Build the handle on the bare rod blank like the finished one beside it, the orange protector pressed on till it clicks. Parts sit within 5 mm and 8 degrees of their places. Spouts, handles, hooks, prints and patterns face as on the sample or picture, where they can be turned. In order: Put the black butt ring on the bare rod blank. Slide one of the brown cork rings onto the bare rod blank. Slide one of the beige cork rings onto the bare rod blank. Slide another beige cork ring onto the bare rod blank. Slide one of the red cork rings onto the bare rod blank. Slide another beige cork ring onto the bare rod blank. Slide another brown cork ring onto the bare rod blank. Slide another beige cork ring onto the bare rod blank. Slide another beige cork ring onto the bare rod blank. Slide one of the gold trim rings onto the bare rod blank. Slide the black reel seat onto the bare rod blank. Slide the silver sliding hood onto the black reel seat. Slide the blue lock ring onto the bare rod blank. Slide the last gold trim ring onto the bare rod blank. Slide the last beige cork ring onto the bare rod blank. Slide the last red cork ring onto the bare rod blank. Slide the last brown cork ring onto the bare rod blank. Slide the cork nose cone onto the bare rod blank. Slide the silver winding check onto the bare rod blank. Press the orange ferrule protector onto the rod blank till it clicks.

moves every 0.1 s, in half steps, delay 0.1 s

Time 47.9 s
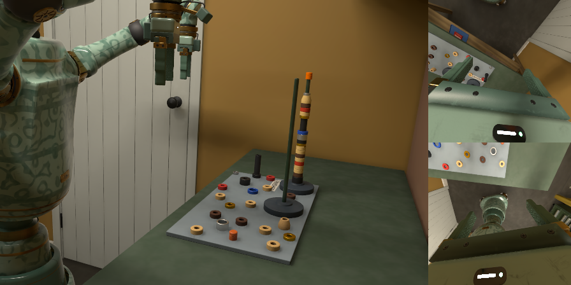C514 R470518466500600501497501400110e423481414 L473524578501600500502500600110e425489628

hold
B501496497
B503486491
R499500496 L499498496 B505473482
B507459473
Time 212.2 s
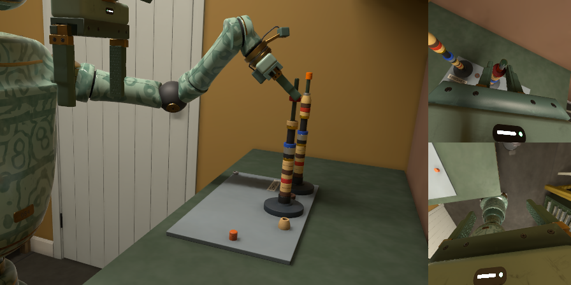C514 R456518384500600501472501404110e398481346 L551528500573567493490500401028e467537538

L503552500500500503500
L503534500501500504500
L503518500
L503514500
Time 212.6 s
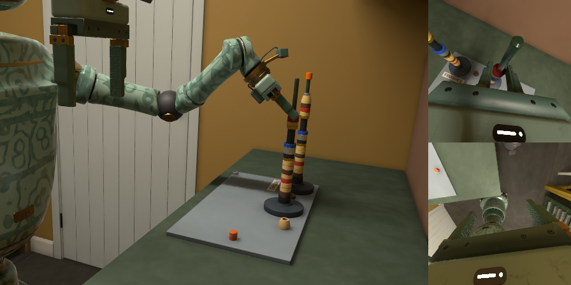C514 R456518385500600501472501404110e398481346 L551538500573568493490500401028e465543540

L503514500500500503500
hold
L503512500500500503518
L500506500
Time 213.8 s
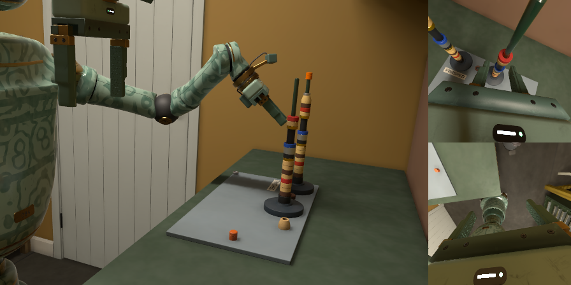C514 R456518384500600501472501404110e398481346 L543544503572569489485501401042e461546547

L488594544500516500500
L509598545500514500500
L524596540500512500500e464536520
L536592540499510498500e479534502
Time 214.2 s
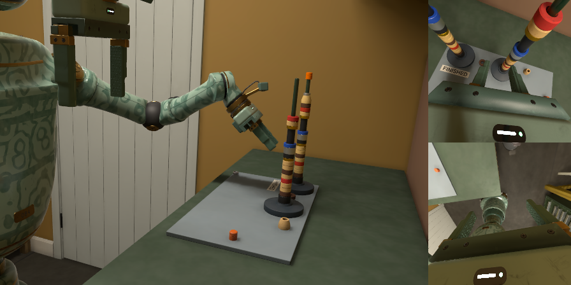C514 R456518385500600501472501404110e398481346 L542563512570569482474501403042e450554560

L545590535499508498500
L552586534
L554578527502502499500
L545562519502502499500
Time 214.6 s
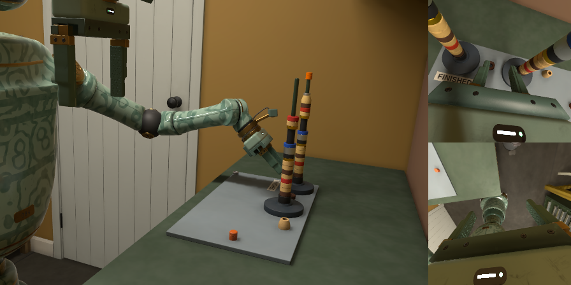C514 R456518385500600501472501404110e398481346 L552582519570568478469500405042e448560558

L533546511
L516522507
hold
L500498500
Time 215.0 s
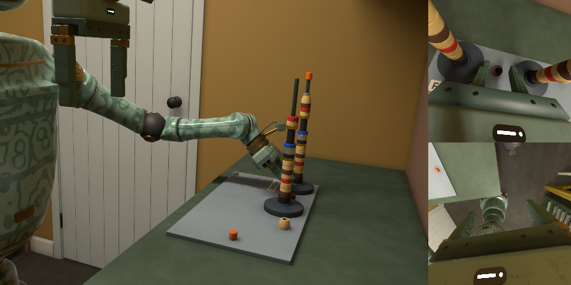C514 R456518385500600501472501404110e398481346 L558590522570568477468501405042e450562553

hold
hold
L506510498
L510522497
L510534497
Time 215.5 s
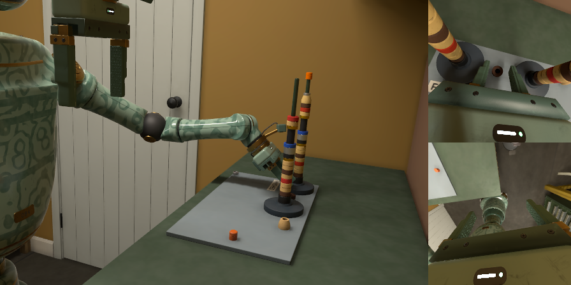C514 R456518385500600501472501404110e398481346 L558592522570568478469501405042e450562553

L506534498
L500530500
L498522501
hold
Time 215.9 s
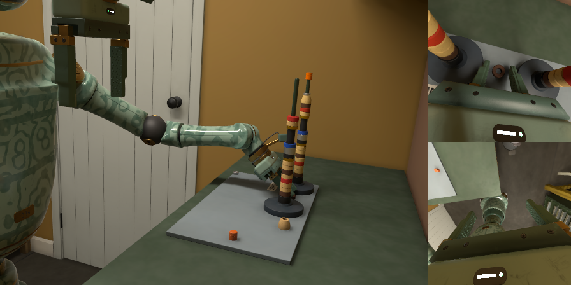C514 R456518385500600501472501404110e398481346 L560599521570568477468501405042e451564550

hold
hold
L498500501500500500474
hold
hold
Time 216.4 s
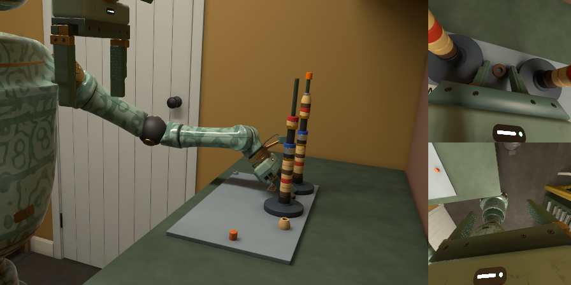C514 R456518385500600501472501404110e398481346 L560599521570568478468501405039e451564550

L499498498
L496486498
L492468499
L484442500499498498500
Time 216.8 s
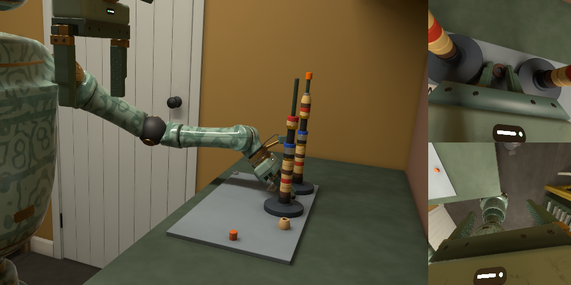C514 R456518385500600501472501404110e398481346 L559599521570568478468501405028e451564550

L476420497
L469408495500496500500
L465402490501494502500e497478524
L466402487500494503500e503476516
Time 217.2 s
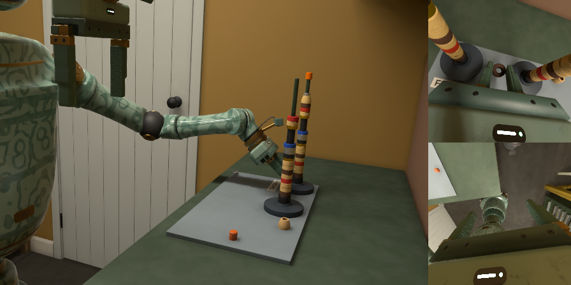C514 R456518385500600501472501404110e398481346 L555584521571567479470501404028e449561556

L467398486498494501500e508472512
L469398485500494500500
L470398480500494500500
L473398478500494500500
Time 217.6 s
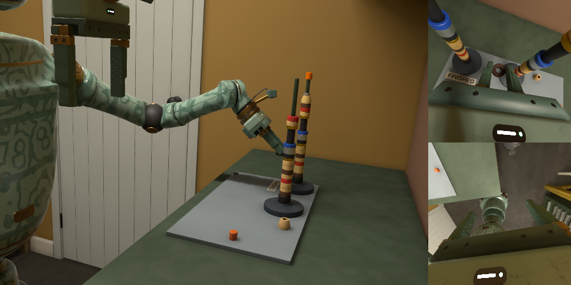C514 R456518385500600501472501404110e398481346 L547561517572568483476501403028e451553559

L477398475500494500500
L480398473500492500500
L481396471500492500500
L486398468500492500500
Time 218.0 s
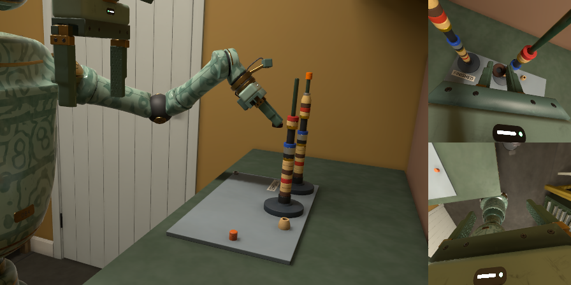C514 R456518385500600500472501404110e398481346 L543540512573567487481501402028e458544555

L489400465500492500500
L493402464500492500500
L496404464500492500500e534440445
L500416469500494500500e527446448
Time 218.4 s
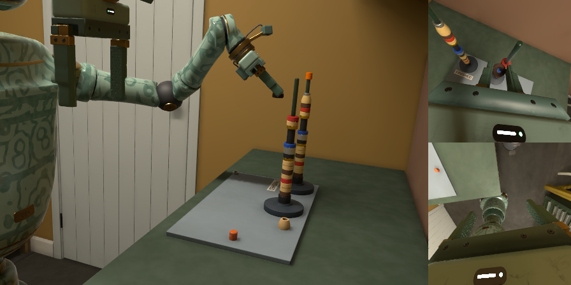C514 R456518385500600500472501404110e398481346 L541522506573568490486500401028e464535548

L502436475500496500500e519456458
L503460485
L500482494
hold
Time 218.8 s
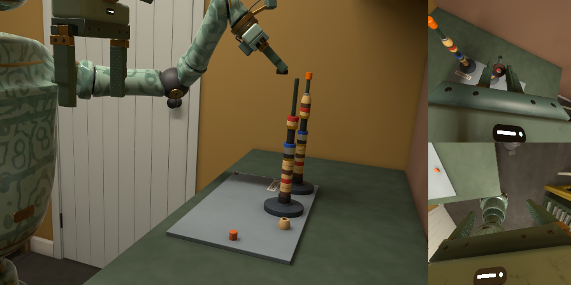C514 R456518384500600501472501404110e398481346 L541509501573568492489500401028e468525540

hold
hold
L498498501500498500500
hold
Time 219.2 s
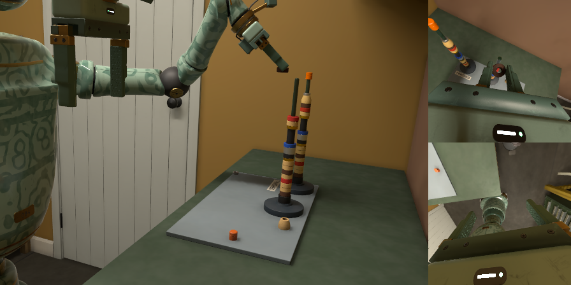C514 R456518385500600501472501404110e398481346 L541508501573568492489500401028e468525539

hold
hold
L519502497
L536502496
L545504494
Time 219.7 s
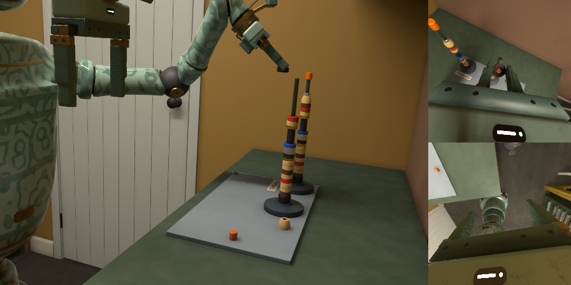C514 R456518385500600501472501404110e398481346 L544508500573568493490500401028e469524537

L539506496500500500500
L524510498
L510514499
L503516500
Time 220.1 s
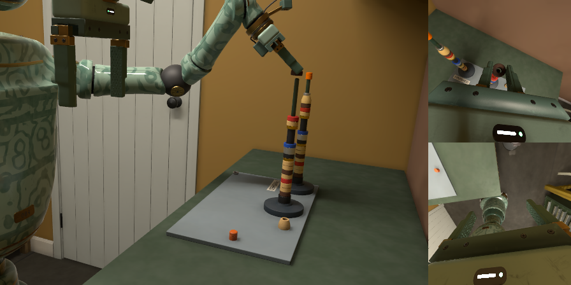C514 R456518384500600501472501404110e398481346 L550510500572569493490500400028e470523534

L500512500
L498506501
hold
hold
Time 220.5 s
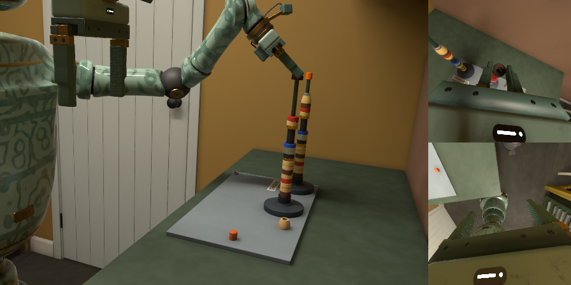C514 R456518385500600501472501404110e398481346 L551512500573568493490500401028e469525535

hold
L500510500
L500522500
L500538500
L500550500
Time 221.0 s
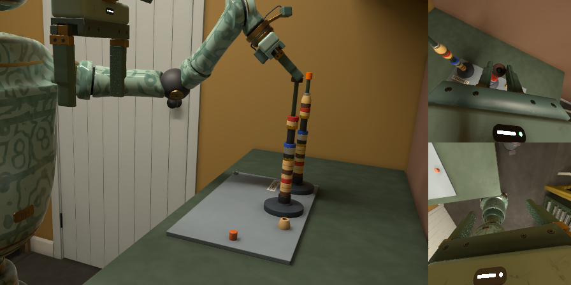C514 R456518384500600501472501404110e398481346 L551514500573568493490500400028e469526535

L500570500
L501582502
L501578502
L502560499
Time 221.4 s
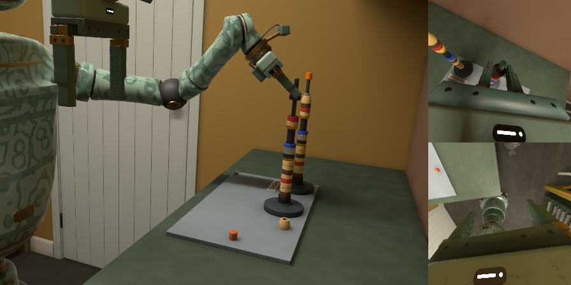C514 R456518384500600501472501404110e398481346 L551527500573568493490500400028e467535539

L502542499500500503500
L503530500501500504500
L503518500
hold
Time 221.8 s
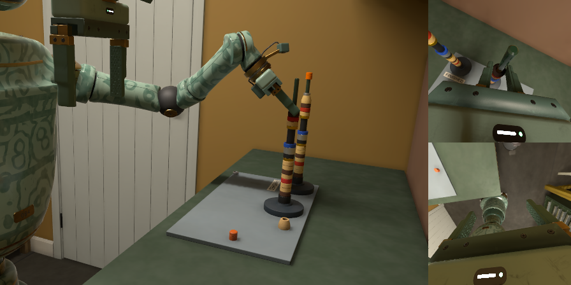C514 R456518384500600501472501404110e398481346 L551535500572569493490500400028e466539541

hold
hold
L502506499500500503518
L500500500
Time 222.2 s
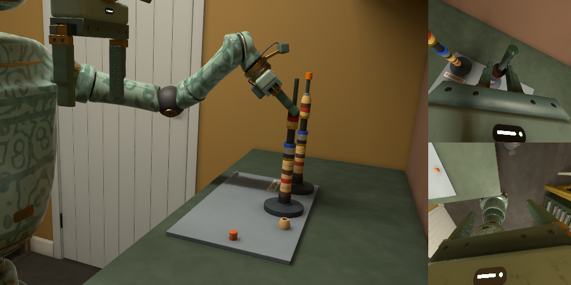C514 R456518384500600501472501404110e398481346 L551536500572569493490500400029e466539541

hold
L493494501
L473502499
L455516499500498500500
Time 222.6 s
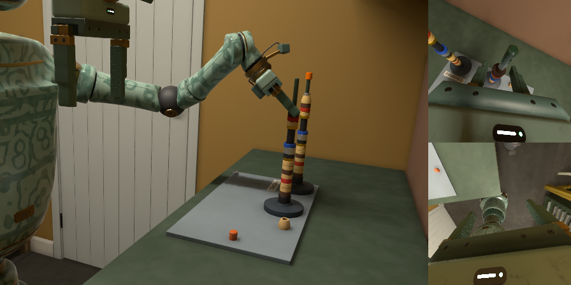C514 R456518384500600501472501404110e398481346 L550536499572569493490500400046e466539541

L444542490502496499500
L444570480502496499500
L456590466500496500500
L472600458e481558493
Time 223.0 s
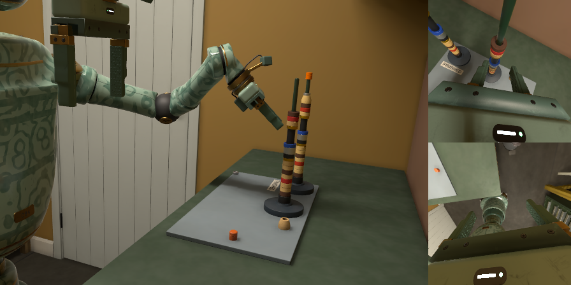C514 R456518385500600501472501404110e398481346 L540546497573569495493501400046e462545546

L487600451
L500598448499500498500
L510596444
L516594442500502497500
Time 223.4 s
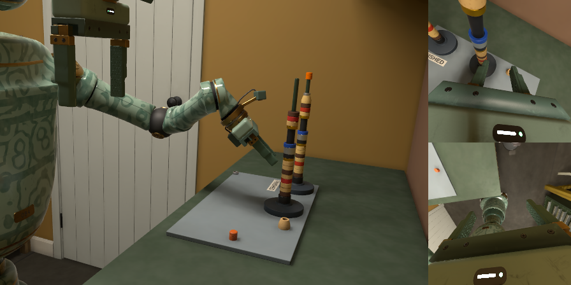C514 R456518384500600501472501404110e398481346 L538567486573568495494500400046e459556543

L522590442500504497500
L526584444499506498500
L524566457
L517548470500504500500
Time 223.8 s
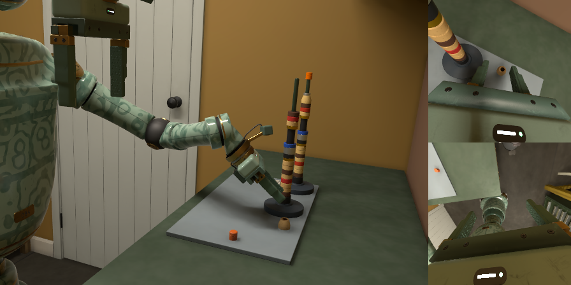C514 R456518384500600500472501404110e398481346 L543586475573568493491500400046e458563534

L508524485
hold
hold
hold
hold
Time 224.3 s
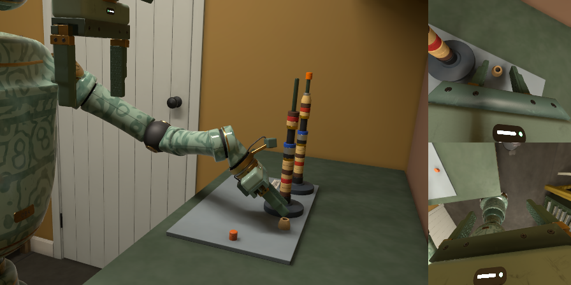C514 R456518385500600501472501404110e398481346 L545590472573568492489500401046e459564530

L506512500
L510526499
L509536498
L504536499
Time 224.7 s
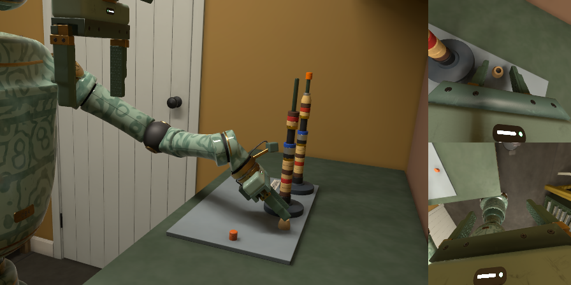C514 R456518385500600501472501404110e398481346 L546594472573568493490500401046e459564529

L502530499
L500520500
hold
L498502501
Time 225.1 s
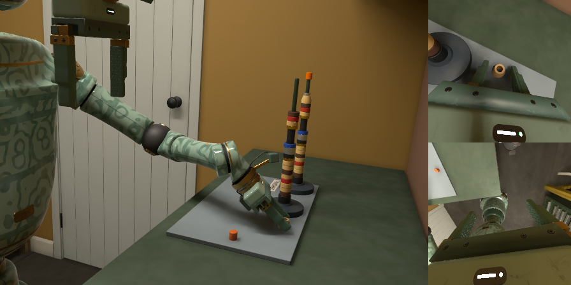C514 R456518384500600501472501404110e398481346 L547600471573568493489500401046e458566528

hold
L498500501500500500470
hold
hold
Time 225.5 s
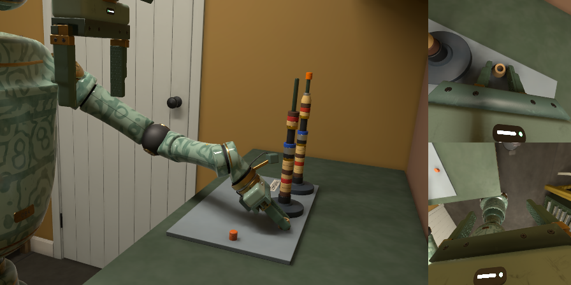C514 R456518384500600501472501404110e398481346 L547600471573568492489500401028e458566528

hold
L498486501
L495462504
L491432511
L484406519
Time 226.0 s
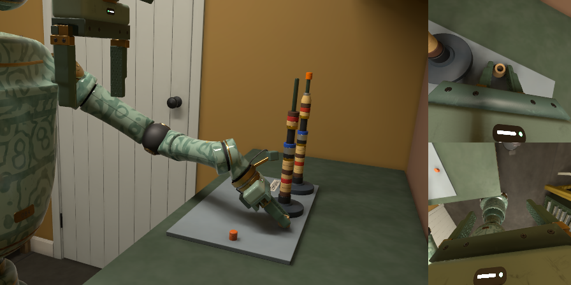C514 R457518384500600501472501404110e398481346 L547597472573568492489500401028e458565529

L482394525500498500500
L482386528
L485388531
L487386534
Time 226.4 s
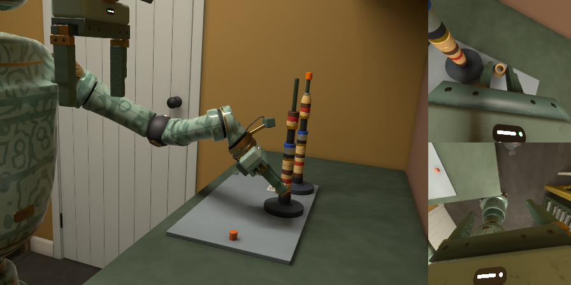C514 R456518385500600501472501404110e398481346 L543576476573568493490500400028e460560534

L488388536
L488386539e515458511
L491388539
L494388539
